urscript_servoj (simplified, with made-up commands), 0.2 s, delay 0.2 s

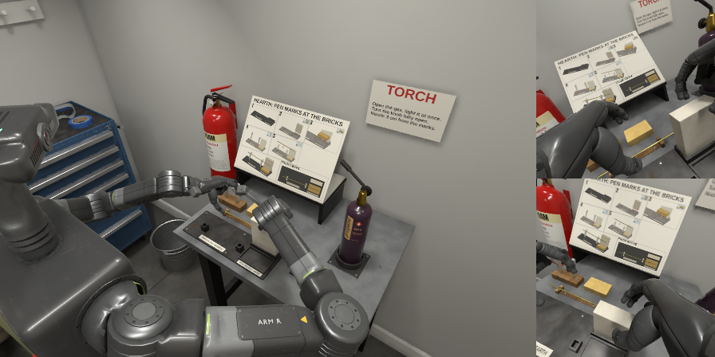R joints 71 47 -75 112 50 -59 76, 504 -100 157, 2 41 -91, 100 1 3, 47, tips 15 16 125, 23 78 126, 6 78 126, -10 41 65, -21 39 59. L joints 43 34 -49 117 21 -66 60, 510 63 156, 28 -34 -89, -94 8 -33, 70, tips 15 -5 125, 23 -89 126, 6 -90 125, -10 -40 66, -21 -39 60. Torso joints 350. Base. Camera -57 -527 867, 64 48 -61, 58 -81 -2
right: servoj([1.2372, 0.8284, -1.3168, 1.9517, 0.8748, -1.0245, 1.3332])
right: rq_move(131)
right: set_thumb([0.015, 0.016, 0.125])
right: set_index([0.023, 0.078, 0.126])
right: set_middle([0.006, 0.078, 0.126])
right: set_ring([-0.010, 0.041, 0.065])
right: set_little([-0.021, 0.039, 0.059])
left: servoj([0.7463, 0.5898, -0.8533, 2.0407, 0.3702, -1.1573, 1.0516])
left: rq_move(70)
left: set_thumb([0.015, -0.005, 0.125])
left: set_index([0.023, -0.089, 0.126])
left: set_middle([0.006, -0.090, 0.125])
left: set_ring([-0.010, -0.040, 0.066])
left: set_little([-0.021, -0.039, 0.060])
set_torso([0.350])
set_base([0.000, 0.000, 0.0000])

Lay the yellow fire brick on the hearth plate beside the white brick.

right: servoj([1.2133, 1.0812, -1.3363, 2.0079, 1.1048, -0.6608, 0.8183])
right: rq_move(132)
right: set_ring([-0.010, 0.041, 0.066])
left: servoj([0.8852, 0.3590, -0.9204, 1.6119, 0.3841, -1.2047, 0.9798])
left: set_thumb([0.015, -0.004, 0.125])
left: set_index([0.024, -0.089, 0.126])
left: set_ring([-0.010, -0.040, 0.067])
